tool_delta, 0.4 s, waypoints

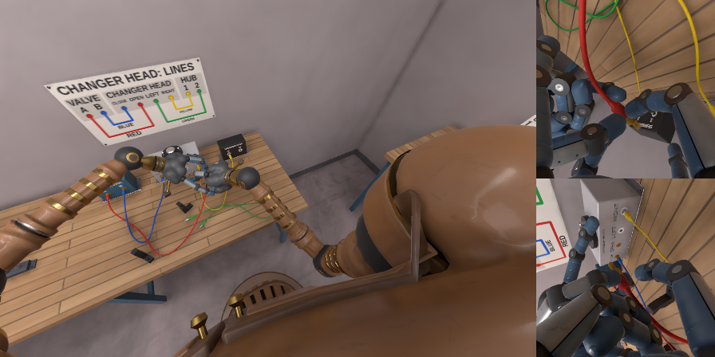R -283 648 478, -77 50 41, -13 50 -86, 0, tips 0 27 136, 30 0 179, 0 -24 92, -29 0 179. L -290 655 497, 64 71 31, -64 71 -31, 7, tips 0 12 162, 116 0 177, 0 -14 162, -116 0 177. Base. Camera 809, 0 81 58, 100 0 0

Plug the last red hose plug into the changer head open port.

R501499500500500500500t500507486i500500500m500502511r500501500 L500500500499501501493t500484487i501500499m499525478r499500500 B500500500
